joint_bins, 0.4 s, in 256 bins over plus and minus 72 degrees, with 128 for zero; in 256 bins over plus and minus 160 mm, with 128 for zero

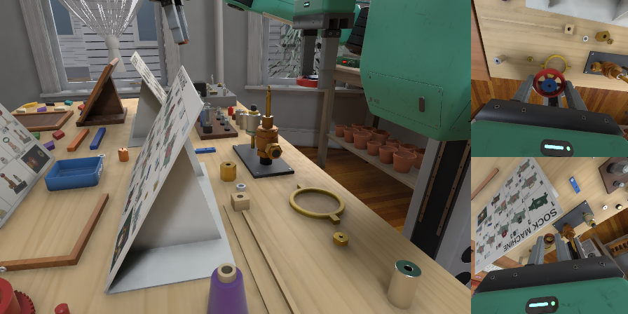R joints 109 30 -91 80 -62 104 -99, 585 -138 330, -20 10 -98, -45 -89 0, 21. L joints 114 39 -92 126 114 -90 87, 382 118 272, -1 0 -100, 0 -100 0, 59. Torso joints 531. Base. Camera 607 578 344, -18 -90 -40, -98 20 0

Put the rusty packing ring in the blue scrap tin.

121 116 123 87 130 117 159 1 128 128 128 128 128 128 128 113 128 128 128 128
